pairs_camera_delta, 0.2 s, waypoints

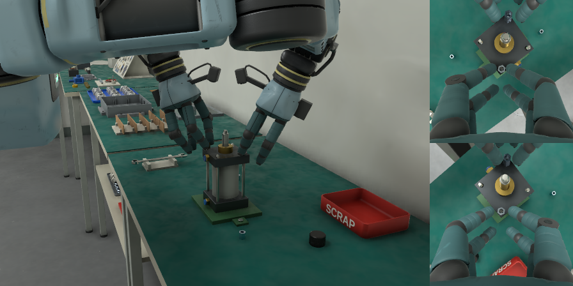R 72 13 761, -39 84 38, 29 -28 92, 19, tips 18 -18 131, 19 18 131, -19 16 130, -19 -16 130. L -32 1 800, 35 92 16, -29 27 -92, 13, tips 18 14 129, 19 -15 130, -19 -11 129, -19 10 129. Base. Camera 359, -1 -96 -29

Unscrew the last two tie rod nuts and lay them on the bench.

R: position x=-8 y=+3 z=-10 rotation rx=+0.7 ry=+35.7 rz=+11.5 grip=+1 thumb thumb_x=+0 thumb_y=+0 thumb_z=-1 index index_x=+0 index_y=+1 index_z=+0 middle middle_x=+0 middle_y=+2 middle_z=+0 ring ring_x=+0 ring_y=+0 ring_z=+0 | L: position x=+7 y=-3 z=+9 rotation rx=+0.2 ry=+35.5 rz=+10.4 grip=+5 thumb thumb_x=+0 thumb_y=+3 thumb_z=+1 index index_x=+0 index_y=-2 index_z=+0 middle middle_x=+0 middle_y=-5 middle_z=+2 ring ring_x=+0 ring_y=+6 ring_z=+2 | base forward=+0 left=+0 turn_left=+0.0
